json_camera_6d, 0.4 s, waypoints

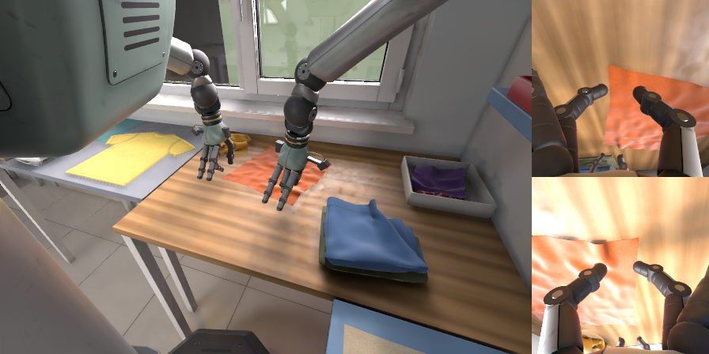R 74 25 707, -2 77 64, -56 52 -65, 32, tips 0 -26 145, 23 103 129, 0 23 147, -23 103 129. L -137 -45 818, 17 84 52, 51 -53 68, 31, tips 0 25 145, 23 -98 133, 0 -23 147, -23 -103 129. Base. Camera 482, -5 -81 -58
{"right": {"position": [0.074, 0.025, 0.707], "rotation": [0.830, 0.370, -0.417, -0.557, 0.518, -0.649], "gripper": 0.032, "thumb": [0.000, -0.026, 0.145], "index": [0.023, 0.103, 0.129], "middle": [0.000, 0.023, 0.147], "ring": [-0.023, 0.103, 0.129]}, "left": {"position": [-0.137, -0.045, 0.818], "rotation": [-0.846, -0.144, 0.514, 0.505, -0.527, 0.683], "gripper": 0.031, "thumb": [0.000, 0.025, 0.145], "index": [0.023, -0.098, 0.133], "middle": [0.000, -0.023, 0.147], "ring": [-0.023, -0.103, 0.129]}, "base": [0.000, 0.000, 0.000]}

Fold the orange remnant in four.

{"right": {"position": [0.081, 0.052, 0.724], "rotation": [0.829, 0.372, -0.417, -0.558, 0.510, -0.655], "gripper": 0.031, "thumb": [0.000, -0.026, 0.145], "index": [0.023, 0.103, 0.129], "middle": [0.000, 0.024, 0.147], "ring": [-0.023, 0.103, 0.129]}, "left": {"position": [-0.123, -0.020, 0.840], "rotation": [-0.846, -0.143, 0.514, 0.506, -0.524, 0.686], "gripper": 0.031, "thumb": [0.000, 0.025, 0.145], "index": [0.023, -0.103, 0.129], "middle": [0.000, -0.024, 0.147], "ring": [-0.023, -0.103, 0.129]}, "base": [0.000, 0.000, 0.000]}
